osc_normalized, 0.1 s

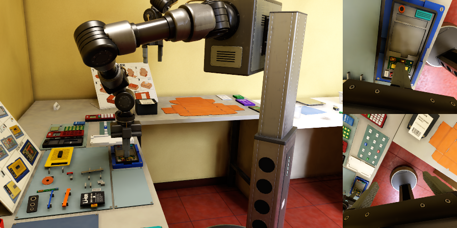R 525 -43 335, 0 0 -100, 0 -100 0, 110. L 332 388 28, 0 0 -100, -69 -72 0, 0. Base. Camera -372 1175 476, 52 -81 -27, -84 -54 2

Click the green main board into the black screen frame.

[0.000, 0.000, 0.000, 0.000, 0.000, 0.000, -1.00, 0.000, 0.000, -0.016, 0.000, 0.000, 0.000, 0.99, 0.000, 0.000, 0.000]
